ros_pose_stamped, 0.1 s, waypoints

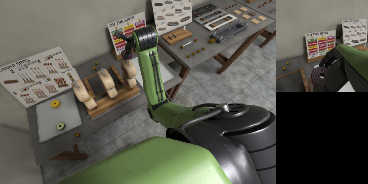R 558 -158 412, 25 36 -90, 83 -56 0, 47, tips 15 16 124, 23 77 125, 6 79 125, -11 43 56. Base. Camera 111 -26 834, 46 -20 -87, -40 -92 0
pose: {position: {x: 0.5578, y: -0.1578, z: 0.4124}, orientation: {x: -0.861, y: -0.455, z: -0.200, w: 0.104}}
gripper: {position: 0.0475}
thumb: {thumb_x: 0.0147, thumb_y: 0.0158, thumb_z: 0.1242}
index: {index_x: 0.0230, index_y: 0.0771, index_z: 0.1250}
middle: {middle_x: 0.0061, middle_y: 0.0795, middle_z: 0.1254}
ring: {ring_x: -0.0107, ring_y: 0.0431, ring_z: 0.0558}
base: {forward: 0.0000, left: 0.0000, turn_left: 0.000}

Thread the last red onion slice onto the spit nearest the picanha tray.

pose: {position: {x: 0.5574, y: -0.1567, z: 0.4013}, orientation: {x: -0.865, y: -0.447, z: -0.204, w: 0.100}}
gripper: {position: 0.0337}
thumb: {thumb_x: 0.0155, thumb_y: 0.0236, thumb_z: 0.1232}
index: {index_x: 0.0227, index_y: 0.0743, index_z: 0.1246}
middle: {middle_x: 0.0060, middle_y: 0.0741, middle_z: 0.1245}
ring: {ring_x: -0.0108, ring_y: 0.0432, ring_z: 0.0557}
